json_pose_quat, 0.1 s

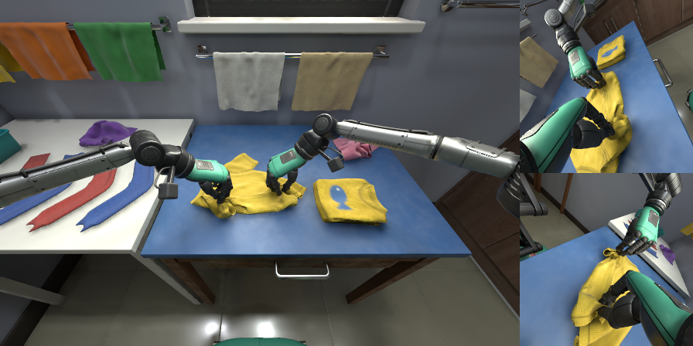R 535 -62 782, -2 0 -100, -15 99 0, 0, tips 15 37 124, 21 51 126, 6 53 127, -13 47 121, -28 49 109. L 487 110 806, -1 1 -100, -42 91 1, 0, tips 12 -51 122, 21 -46 124, 7 -58 130, -13 -47 121, -28 -49 110. Base. Head 0 33. Camera 183 0 1216, 70 0 -71, 0 -100 0
{"right": {"position": [0.535, -0.062, 0.782], "rotation": [0.008, 0.076, -0.997, 0.001], "gripper": 0.000, "thumb": [0.015, 0.037, 0.124], "index": [0.021, 0.051, 0.126], "middle": [0.006, 0.053, 0.127], "ring": [-0.013, 0.047, 0.121], "little": [-0.028, 0.049, 0.109]}, "left": {"position": [0.487, 0.110, 0.806], "rotation": [0.004, 0.214, -0.977, -0.006], "gripper": 0.000, "thumb": [0.012, -0.051, 0.122], "index": [0.021, -0.046, 0.124], "middle": [0.007, -0.058, 0.130], "ring": [-0.013, -0.047, 0.121], "little": [-0.028, -0.049, 0.110]}, "base": [0.000, 0.000, 0.000], "head": [-0.001, 0.577]}

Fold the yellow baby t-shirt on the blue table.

{"right": {"position": [0.538, -0.063, 0.775], "rotation": [0.012, 0.081, -0.997, 0.000], "thumb": [0.020, 0.076, 0.104], "index": [0.019, 0.028, 0.115], "middle": [0.005, 0.041, 0.119]}, "left": {"position": [0.489, 0.109, 0.802], "rotation": [0.003, 0.214, -0.977, -0.006], "thumb": [0.020, -0.081, 0.104], "index": [0.019, -0.028, 0.115], "middle": [0.005, -0.037, 0.119], "ring": [-0.013, -0.048, 0.121]}}
